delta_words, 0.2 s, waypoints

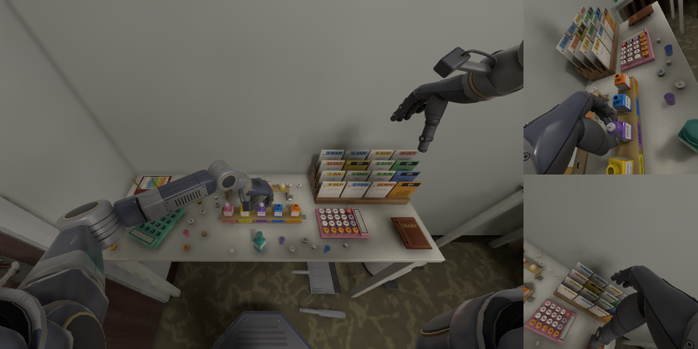R 342 260 371, 0 100 0, 0 0 100, 96, tips 15 -12 123, 21 106 124, 4 106 125, -13 107 122, -28 104 102. L -2 600 387, -1 100 -1, -89 -1 -46, 18, tips 16 -31 124, 23 -63 125, 6 -63 125, -10 -41 56, -22 -41 52. Base. Head 0 48. Camera 695, 0 74 67, 100 0 0

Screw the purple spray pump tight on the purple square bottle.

R right 0 tipaway 0 L away 1 cw 20 close 15t500483494i499507498m500507497r500498499l500499499 B500500500 E500500
